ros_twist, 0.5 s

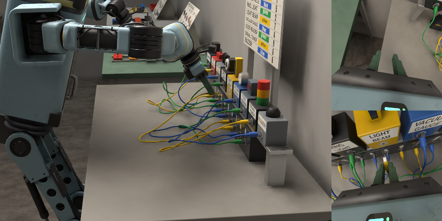R 575 -121 144, 53 1 -85, 1 -100 0, 12. L 355 452 196, 56 2 -83, 2 -100 0, 33. Base. Camera 276 -1743 649, 8 94 -33, 100 -8 0

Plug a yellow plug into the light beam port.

right_twist: {linear: {x: 0.020, y: -0.004, z: 0.001}, angular: {x: 0.00, y: 0.00, z: 0.00}}
right_gripper: {position: 0.000}
left_twist: {linear: {x: 0.000, y: 0.000, z: 0.000}, angular: {x: 0.00, y: 0.00, z: 0.00}}
left_gripper: {position: 0.033}
cmd_vel: {linear: {x: 0.000, y: 0.000}, angular: {z: 0.000}}
